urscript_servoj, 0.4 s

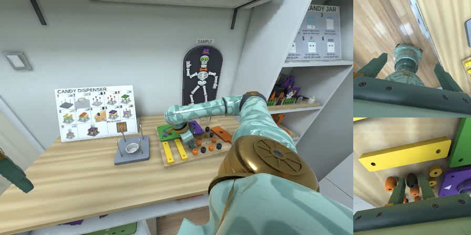R joints 109 92 -112 122 120 -127 27, 305 -499 40, -27 -31 -91, 76 -65 0, 33. L joints 141 15 -100 98 161 -105 111, 412 18 285, 0 0 -100, 0 -100 0, 110. Torso joints 261. Base. Head -60 32. Camera 144 -78 478, 43 -73 -53, -86 -51 0
servoj([1.8968, 1.6060, -1.9475, 2.1364, 2.0932, -2.2199, 0.4688]) # right
rq_move(179) # right
servoj([2.4548, 0.2637, -1.7534, 1.7080, 2.8093, -1.8273, 1.9359]) # left
rq_move(0) # left
set_torso([0.261])
set_base([0.000, 0.000, 0.0000])
set_head([-1.0392, 0.5546])

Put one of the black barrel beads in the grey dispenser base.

servoj([1.8954, 1.6089, -1.9472, 2.1380, 2.0884, -2.2160, 0.4648]) # right
rq_move(216) # right
set_base([0.000, 0.000, 0.0004])
